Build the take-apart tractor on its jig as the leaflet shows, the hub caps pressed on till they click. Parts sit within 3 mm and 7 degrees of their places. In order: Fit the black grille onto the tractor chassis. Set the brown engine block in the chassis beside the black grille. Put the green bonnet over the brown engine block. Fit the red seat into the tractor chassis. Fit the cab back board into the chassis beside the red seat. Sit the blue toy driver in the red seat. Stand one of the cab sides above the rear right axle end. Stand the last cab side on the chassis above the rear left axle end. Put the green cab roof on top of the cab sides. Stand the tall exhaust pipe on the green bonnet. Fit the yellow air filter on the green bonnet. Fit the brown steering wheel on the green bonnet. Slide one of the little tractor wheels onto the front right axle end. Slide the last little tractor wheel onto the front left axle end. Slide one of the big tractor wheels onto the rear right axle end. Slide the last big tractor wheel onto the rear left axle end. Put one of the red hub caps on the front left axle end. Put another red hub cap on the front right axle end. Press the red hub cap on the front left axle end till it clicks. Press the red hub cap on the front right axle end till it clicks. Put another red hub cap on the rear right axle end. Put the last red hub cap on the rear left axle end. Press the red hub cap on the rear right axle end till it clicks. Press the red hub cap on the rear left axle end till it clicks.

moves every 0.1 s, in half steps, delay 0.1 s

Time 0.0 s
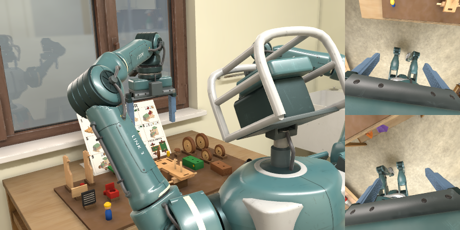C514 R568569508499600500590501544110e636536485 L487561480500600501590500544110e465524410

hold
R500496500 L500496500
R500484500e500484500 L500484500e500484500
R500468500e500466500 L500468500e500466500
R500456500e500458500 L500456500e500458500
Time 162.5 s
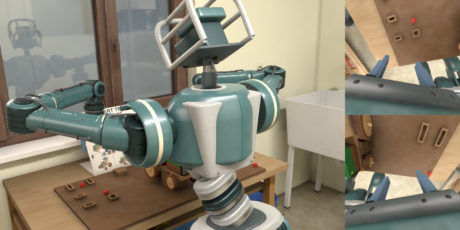C514 R538606599515599494549498587063e605552599 L431599534494599487599507508062e401548474

R584558515491486474500 L498542521482528506500
R585560517490486473500e522514489 L500544520480530507500
R585560517490486473500 L499548518480530507500
R580556518491486474500 L498548517483528508500e519510553
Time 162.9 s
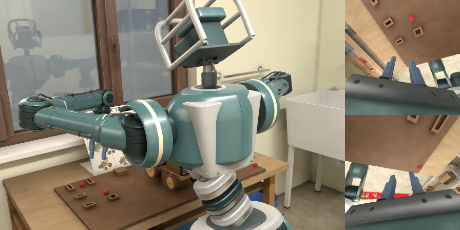C514 R557620603536593489538496592034e610557596 L431608539485595474598511484034e404551487

R582558516491486474500 L499550516482528509500e521498549
R583558518491484474500 L499550516480530507500e527500557
R582556519489484476500 L499550518480530507500e527508553
R572550516491488477500 L497550520480530507500
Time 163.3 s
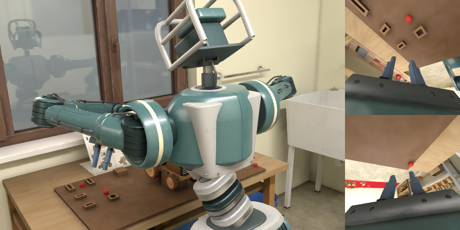C514 R575633607554583488527496596034e613561595 L430619543473590465592512462034e408552498

R561542515493490480500 L497550520480528507500
R543530511496492485500 L498546521482528506500
R526520505497494490500 L498546524483530508500
R512508503 L500546527482530509500
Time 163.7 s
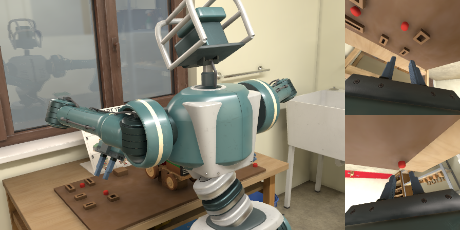C514 R589642610567573488519498598034e612563595 L430630547461582459580509441034e415558510

L499544528480528507500
L499538528482526506500
L501532524486522505500
L500522517491516504500
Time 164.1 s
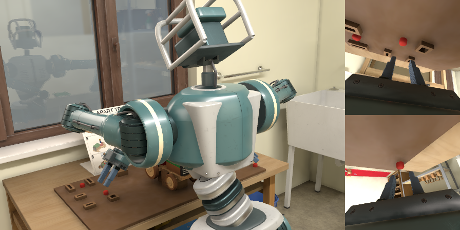C514 R591643611569572489517499598034e612564595 L429639553448574457565502424034e423564520

L500514513494512502500
hold
hold
hold
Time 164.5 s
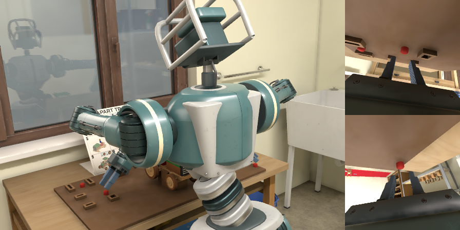C514 R591643611569572489517499598034e612564595 L429643556443571458558499419034e427567523

R500514500 L500514500
R500528500 L500526500
R500530500 L500528500e509510506
R500524500 L500524500501500502500
